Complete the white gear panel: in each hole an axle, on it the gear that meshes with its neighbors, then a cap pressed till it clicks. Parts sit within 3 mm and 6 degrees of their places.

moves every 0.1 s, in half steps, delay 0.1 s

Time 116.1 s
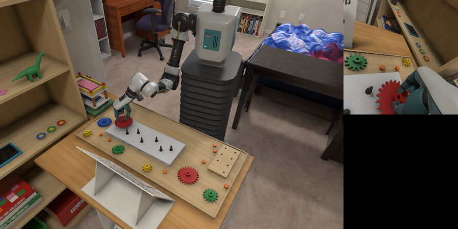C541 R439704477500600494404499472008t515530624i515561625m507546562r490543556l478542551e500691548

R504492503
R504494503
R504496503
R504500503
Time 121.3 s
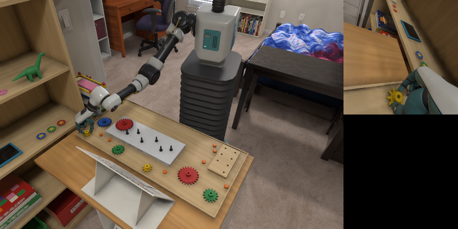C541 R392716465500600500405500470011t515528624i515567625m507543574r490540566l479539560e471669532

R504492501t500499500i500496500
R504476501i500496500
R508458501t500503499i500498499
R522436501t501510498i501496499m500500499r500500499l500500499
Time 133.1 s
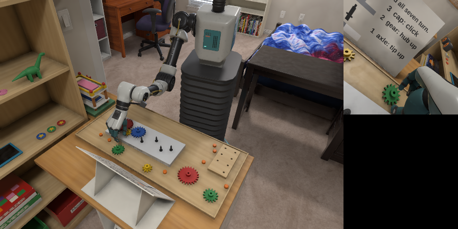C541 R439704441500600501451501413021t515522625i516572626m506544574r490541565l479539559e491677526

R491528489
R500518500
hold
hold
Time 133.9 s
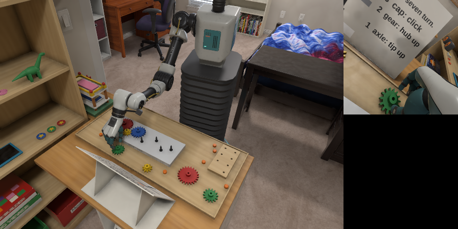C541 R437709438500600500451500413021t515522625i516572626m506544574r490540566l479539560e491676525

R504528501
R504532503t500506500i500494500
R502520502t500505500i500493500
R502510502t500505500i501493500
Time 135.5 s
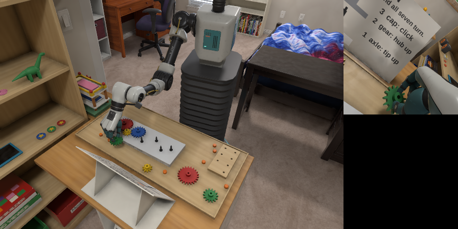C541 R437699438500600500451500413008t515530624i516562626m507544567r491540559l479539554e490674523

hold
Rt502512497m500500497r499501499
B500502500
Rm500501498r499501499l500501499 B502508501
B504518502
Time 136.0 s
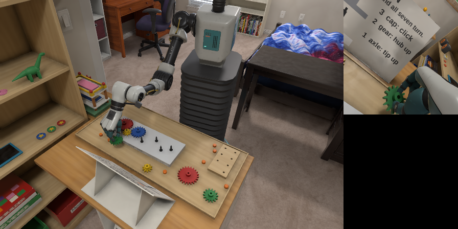C541 R437699438500600500451500413008t515530624i516562626m507544563r490541557l479540552e490674523

B505528504
Rt502512497r500501499l500501499 B507537505
B509545506
B510552507
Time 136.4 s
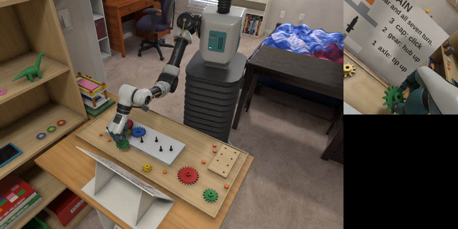C541 R450699430500600500452500412008t515530624i516562626m507545562r490542556l478541551e504674513

B510558508
B512564509
B513567509
B513570509
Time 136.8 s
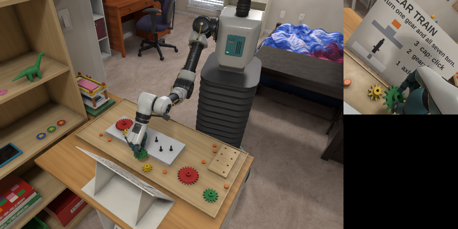C541 R471699416500600500454500411008t515530624i516562626m507545562r490542556l478542551e521674503

B513570509
B513569509
B512568509
B511564509
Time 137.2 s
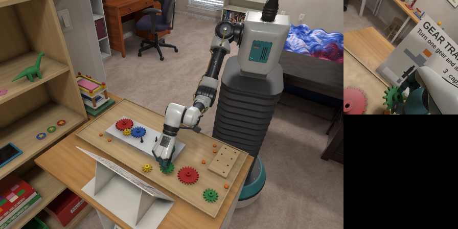C541 R504699395500600500457500410008t515530624i516562626m507545562r490542556l478542551e554674482

B511559508
B511555508
B509548507
B507540505
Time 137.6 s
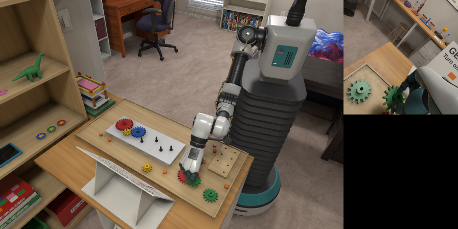C541 R529699381500600500459500409008t515530624i516562626m507545562r490542556l478542551e576674469

B506530504
R499496504 B504521503
Rt503512497r500501500 B502511502
hold
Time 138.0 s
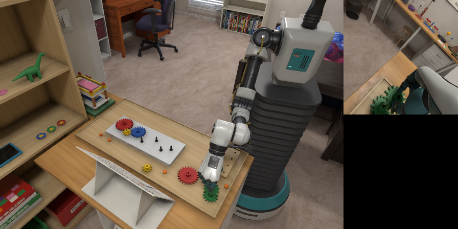C541 R541699375500600500460500408008t515530624i516562626m507545562r490542556l478542551e585674465

hold
hold
hold
hold
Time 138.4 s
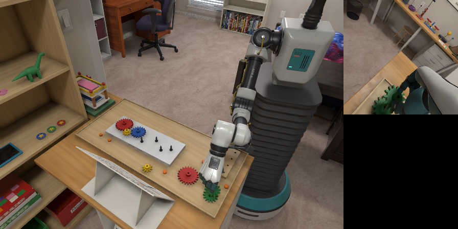C541 R541699374500600500460500408008t517530624i516562626m507545562r490543556l478542551e585674464

hold
hold
hold
R490492513500502500500
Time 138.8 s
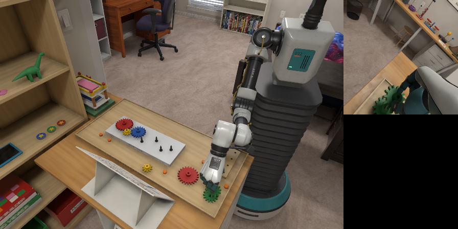C541 R542699374500600500460500408008t517530624i516562626m507545562r490543556l478542551e586674464

R476486525500504500500
R458486543500508500500
R444490557500510500500
R432494569500514500500
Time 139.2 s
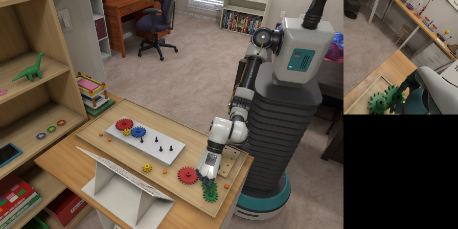C541 R537697379500600500457500409008t517530624i516562626m507545562r490543556l478542551e582675467

R423494574500516500500
R421494576500520500500t500512497
R419494578500522502500
R421496578500524502500
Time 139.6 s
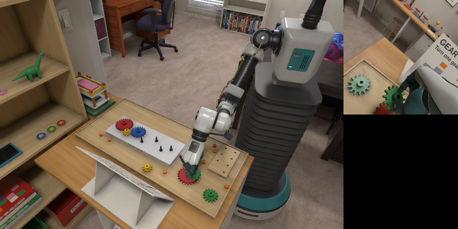C541 R520697395500600500446500416008t516530624i516562626m507545562r490543556l478542551e567678483

R421496578500524500500
R419496578500524500500
R419496576500524502500
R419496578500524502500
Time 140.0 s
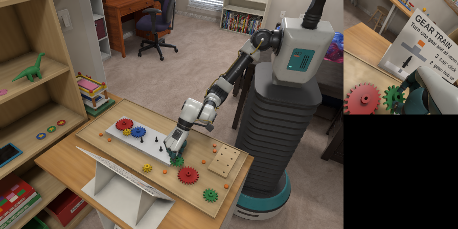C541 R505697409500600500434499425008t515530624i516562626m507545562r490543556l478542551e558676494

R421494578500524500500
R421494578498524500500
R421496578498522502500
R421498578500520502500
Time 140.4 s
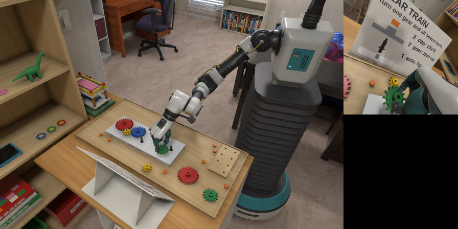C541 R488697425499600499422499437008t515530624i516562626m507545562r490543556l478542551e546669510

R423498576500518502500
R430500569500516500500
R440504558500512500500
R456510542500508502500
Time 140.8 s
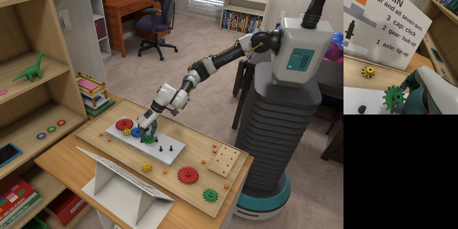C541 R473698441498600499415498448008t515530624i516562626m507545562r490543556l478542551e538658523

R474514529500504502500
R490508515
hold
hold
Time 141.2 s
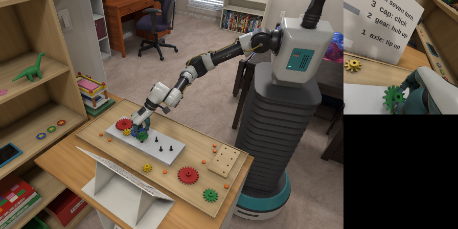C541 R466700447498600499413498451008t515530624i516562626m507545562r490543556l478542551e536655526

hold
R500498502502504498500
R497500506502506498500
R497504504
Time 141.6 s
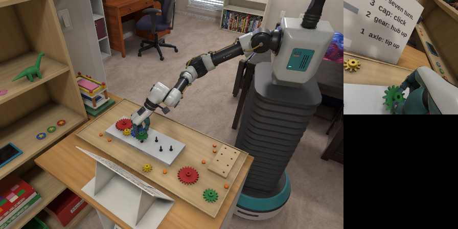C541 R465701448499600500412499453008t515530624i516562626m507545562r490543556l478542551e536655525

R499506504
R502510500
R502512500
R504512501
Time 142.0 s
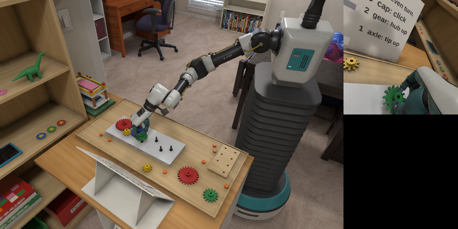C541 R465703448499600500412499453008t515530624i516562626m507545562r490543556l478542551e537657524

R504506501
R502502502
hold
R502496500t502512496
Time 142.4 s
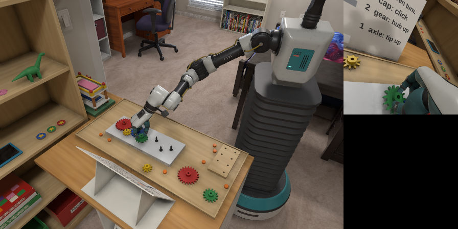C541 R465705448499600500412499453008t515530624i516562626m507545562r490543556l478542551e538658524

hold
hold
R504506503
R504516503
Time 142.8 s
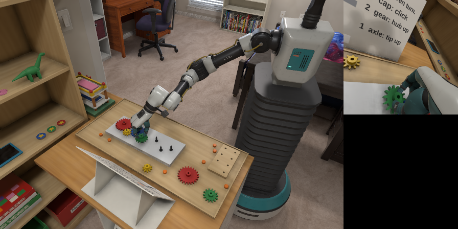C541 R465705448499600500412499453008t516531624i516562626m507545562r490543556l478542551e538658524

R504520503
R502516500
hold
R502500500
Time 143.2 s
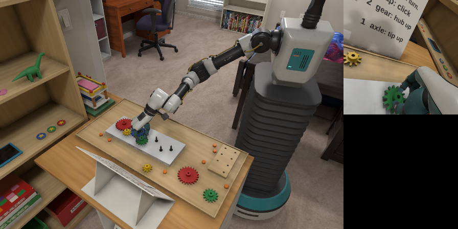C541 R465709448499600500412499453008t516531624i516562626m507545562r490543556l478542551e539661523

hold
hold
Rt502509498i501491497
R504494501t500503499i500497499
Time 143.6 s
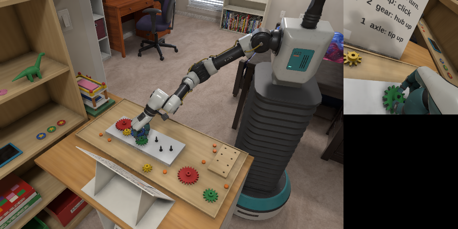C541 R465709448499600500412499453008t516531624i516562626m507545562r490543556l478542551e540661522

Rt500499500i500501500
R502490500t500497500i500503500
R504478501t500495500i500505500
R508464497t500491500i500510500m500499505r500498503l500498504
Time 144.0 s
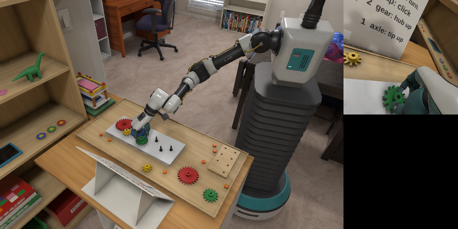C541 R465709448499600500412499453012t516528624i516564626m507545562r490543556l478542551e539661523

R529462482500502500500t499494500i499507500m500498507r500497504l500499503
R550468462m500499508r500499505l501498506
R572476445500504498500m499500506r500499503l501499503
R581484436500506500500m499500505l500500502
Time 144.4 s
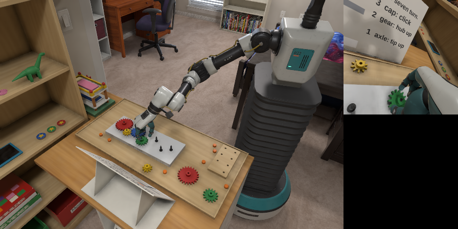C541 R474702441499600500411499455021t515521624i515572626m507544571r490541561l479539556e540662520

R588492431500506500500m500500502r500500502l500500502
R588496431502506500500i500499500m500500502r500500502
R588496431502506498500r500500502
R586496431500506498500r500500502l500500502
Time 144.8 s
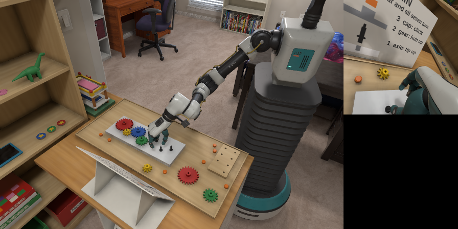C541 R489701429499600500409499458021t515521624i515572626m506543573r490540563l478539558e549672510

R586498433500506500500r500500502
R588498433500506500500r500500502
R588502433500506500500l501500501
R583506437500506500500
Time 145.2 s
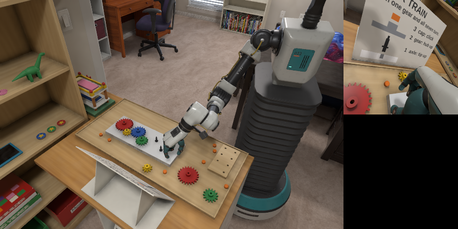C541 R506701414500600500407500462021t515521624i515572626m506543574r490540565l478539559e564680492

R574514444
R561520454500502500500
R538528473
R520530487
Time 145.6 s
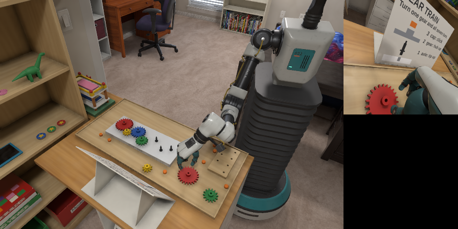C541 R520706402500600500406500465021t515521624i515572626m506543574r490540566l479539560e580682479

R506520497
hold
hold
hold
R504512503t500505500i500494500
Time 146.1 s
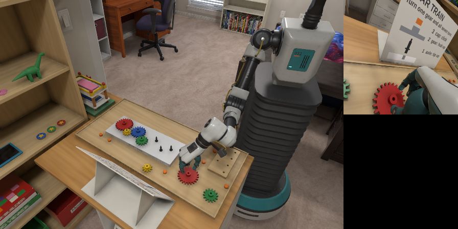C541 R520709402500600500406500465021t515521624i515572626m506543574r490540566l479539560e581682479

R502528502
R502530502i500493500
R502520502t500504500i501493500
R502508502500502500500i501493500
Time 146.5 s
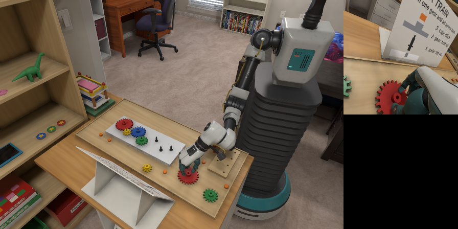C541 R520714402500600500406500465014t515526624i515566626m506543574r490540566l479539560e581683480

R502502502t500504500i501493499
Rt500504500i500499499
R504494503t500503499i500495498l500500499
R504478503t500507498i501490497m500500498r500500498l500500498
R499460504500502500500t501510497i502486496m500500497r500500497l500500497
